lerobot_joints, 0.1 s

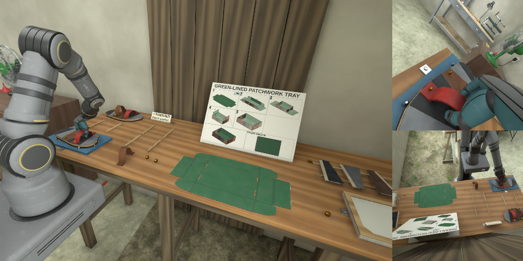R joints 5 23 27 117 44 34 -104, 394 226 45, 2 0 -100, 6 100 0, 6, tips 14 26 103, 14 51 104, 5 38 53. Torso joints 509. Base. Camera -169 -533 486, 84 31 -45, 36 -93 3
{"j1.pos": 5.2, "j2.pos": 23.2, "j3.pos": 27.2, "j4.pos": 117.1, "j5.pos": 44.1, "j6.pos": 34.5, "j7.pos": -103.6, "grip.pos": 7, "thumb_x.pos": 13.8, "thumb_y.pos": 26.4, "thumb_z.pos": 103.5, "index_x.pos": 14.2, "index_y.pos": 51.3, "index_z.pos": 104.1, "middle_x.pos": 5.4, "middle_y.pos": 38.3, "middle_z.pos": 52.5, "t1.pos": 508.7, "forward.pos": 0.0, "left.pos": 0.0, "turn_left.pos": 0.0}

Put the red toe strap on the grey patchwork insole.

{"j1.pos": 5.2, "j2.pos": 23.2, "j3.pos": 27.2, "j4.pos": 117.1, "j5.pos": 44.1, "j6.pos": 34.5, "j7.pos": -103.6, "grip.pos": 31, "thumb_x.pos": 12.8, "thumb_y.pos": 13.0, "thumb_z.pos": 104.3, "index_x.pos": 13.2, "index_y.pos": 65.1, "index_z.pos": 105.0, "middle_x.pos": 5.4, "middle_y.pos": 37.3, "middle_z.pos": 59.5, "t1.pos": 508.7, "forward.pos": 0.0, "left.pos": 0.1, "turn_left.pos": 0.0}
